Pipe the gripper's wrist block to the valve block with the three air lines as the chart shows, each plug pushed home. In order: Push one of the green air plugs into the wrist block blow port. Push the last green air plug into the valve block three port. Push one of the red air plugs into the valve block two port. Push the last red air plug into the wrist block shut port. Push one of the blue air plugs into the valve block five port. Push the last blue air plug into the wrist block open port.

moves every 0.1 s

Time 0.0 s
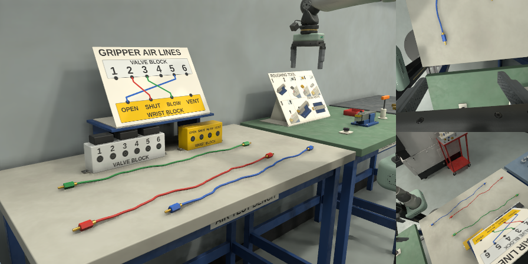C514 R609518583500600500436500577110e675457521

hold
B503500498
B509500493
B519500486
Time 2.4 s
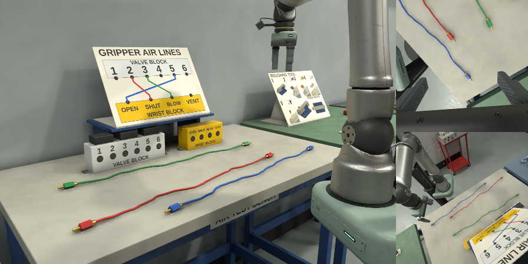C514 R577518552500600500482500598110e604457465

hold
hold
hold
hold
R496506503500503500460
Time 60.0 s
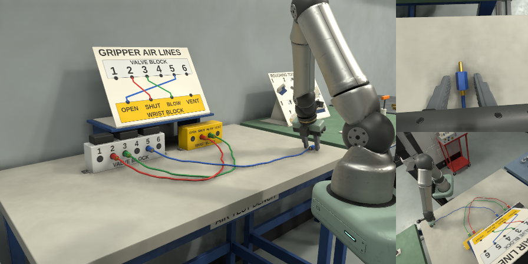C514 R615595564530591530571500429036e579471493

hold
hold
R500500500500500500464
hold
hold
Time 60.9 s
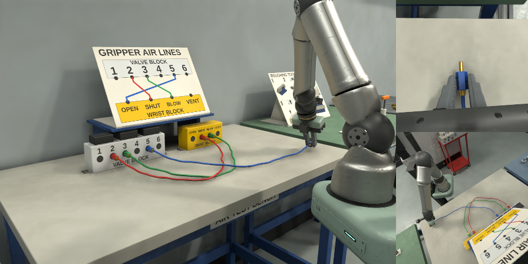C514 R614590564528591531574500432017e581469490

R481474496500490500500
R475477495500487500500e513486473
R475483495500488500500e512489479
R481490496499492500500e507494487
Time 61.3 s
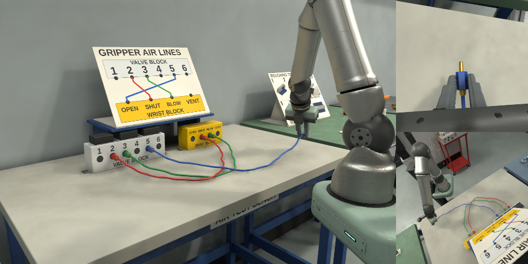C514 R603581562523591536584500446017e586463479

Re503498494
R498500500500499500500
R500500500
hold
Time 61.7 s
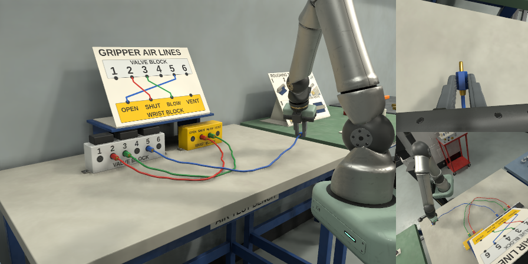C514 R602580561522591536585500448017e586462477

R493498498500497500500
R481494496500492500500
R469490494500488500500
R460490492500485500500
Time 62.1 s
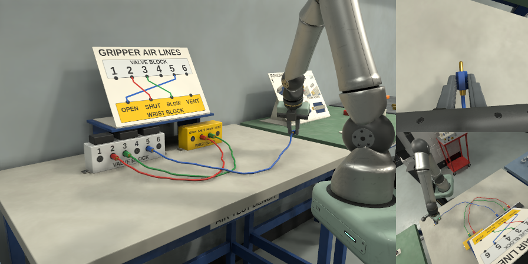C514 R592577559517591539592500460017e588461473

R456492491500483500500
R454493491500482500500
R454495492500483501500
R454497492500483501500
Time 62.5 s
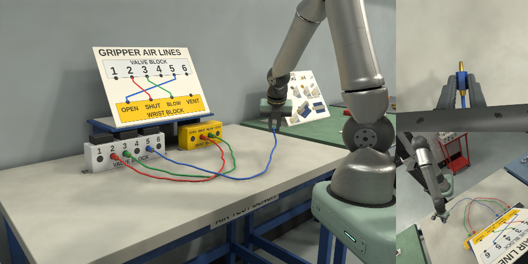C514 R574575556507591542598500483017e589460468

R454498492500482500500
R454499492500482500500
R453501493500483500500
R453502494500483500500
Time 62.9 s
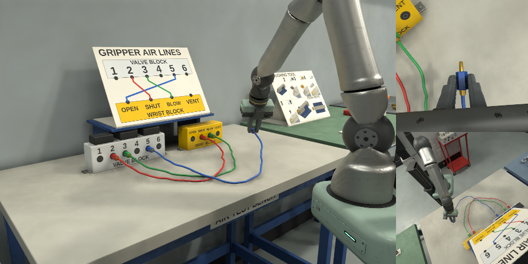C514 R553574552496590542600500510017e586460468

R454503494500482501500
R454504495500483501500
R454505497500483500500
R453507498500482500500
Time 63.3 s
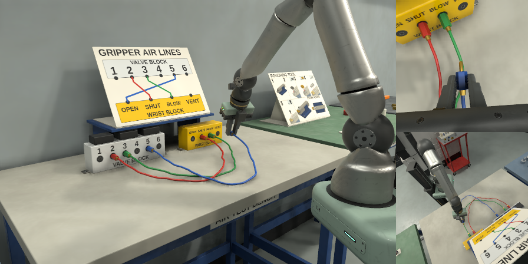C514 R530577550484591539592499539017e580463472

R455508500500482501500
R455510502500483501500
R458512505500484500500
R464513508500487500500
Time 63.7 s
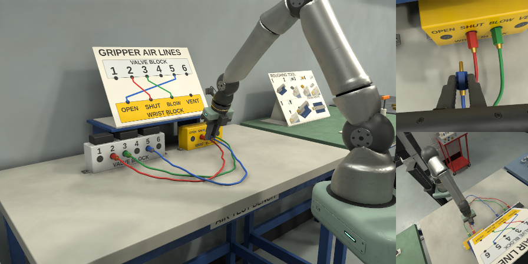C514 R511582551475591534579499561017e573468481

R473512510500491501500
R482510510
R490506507500499500500
R496503503
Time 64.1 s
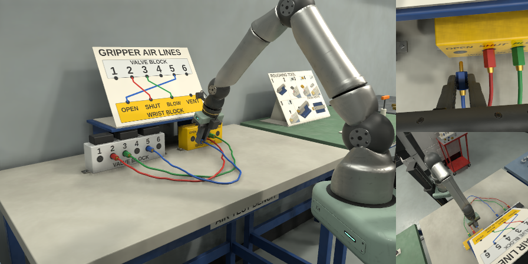C514 R504585555472591532575500566017e569473488

hold
hold
hold
R497500504e502501506
R494500508e500504509
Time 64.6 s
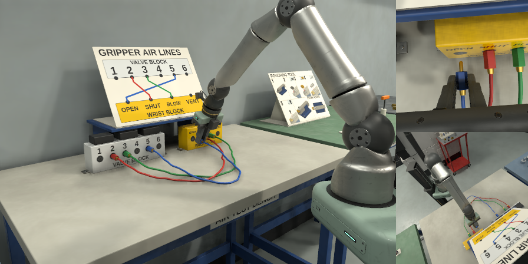C514 R503585555472591532575500566017e569473489

R495500508e498504506
R495499505e498503503
R495499505e498503503
R495501506e497504504
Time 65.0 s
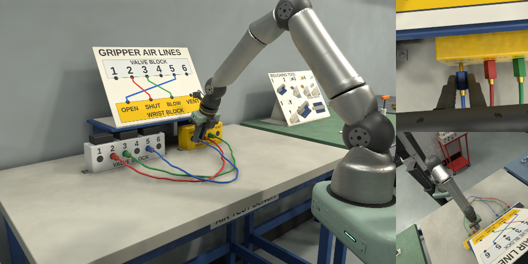C514 R501585558472591532575500566017e568475491

R495500507e497503504
R494500507e497504504
R494500507e497504504
R494500508e497504504
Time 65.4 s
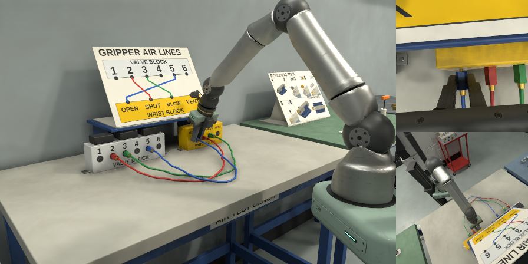C514 R499585560473591531575500566017e567476493

R494500508e497503503
Re498502501
hold
hold
R499500502
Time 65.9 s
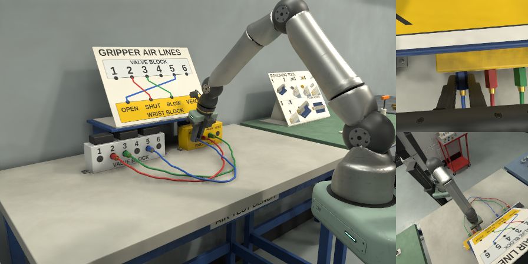C514 R499585561473591531575500566017e566477493

R501500500
R501500499501500501500
hold
hold
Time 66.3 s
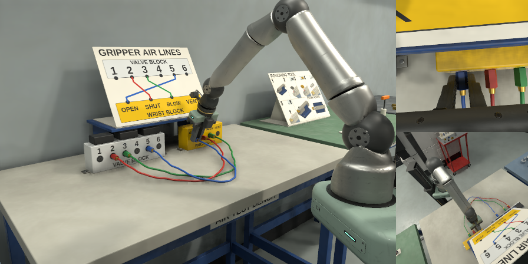C514 R499585561472590532575500566017e567476493

R501500499500500500519
hold
hold
hold
